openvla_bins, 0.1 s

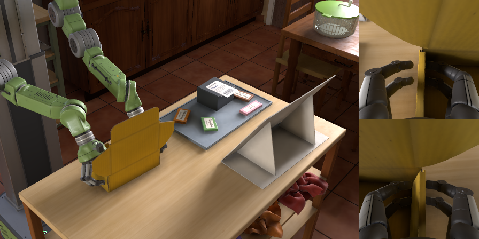R -242 210 1480, 41 91 11, -72 39 -57, 20, tips 18 -19 130, 18 17 130, -18 17 130, -18 -22 130. L -87 129 1595, 40 91 11, -73 39 -56, 20, tips 18 18 130, 18 -18 131, -18 -18 131, -18 18 130. Base. Camera 1068, 3 -81 -59

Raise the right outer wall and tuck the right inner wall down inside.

128 128 128 128 128 128 45 128 128 128 128 128 128 128 128 128 128 128 128 128 128 128 128 128 128 41 128 128 128 128 128 128 128 128 128 128 128 128 128 128 128
